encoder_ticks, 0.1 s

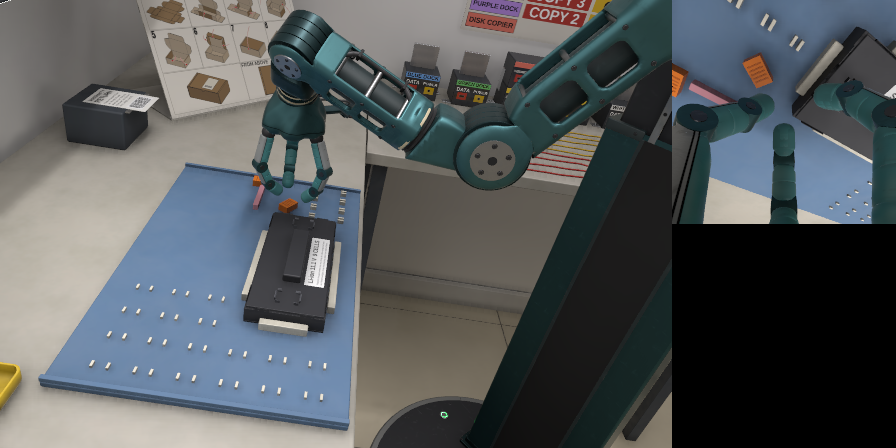R joints 49 27 88 -40 -103 -114, 325 -382 890, 1 1 -100, 62 78 1, 29, tips 0 -18 153, 30 18 152, -14 8 151. Torso joints 699. Base. Camera 769 194 1296, -59 -60 -54, -77 62 14
2603,2350,3053,1594,879,755,29,0,-18,153,30,18,152,-14,8,151,699,0,0,2048

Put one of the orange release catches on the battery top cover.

2637,2381,2998,1582,882,788,30,0,-18,153,31,17,152,-16,9,153,699,0,0,2048
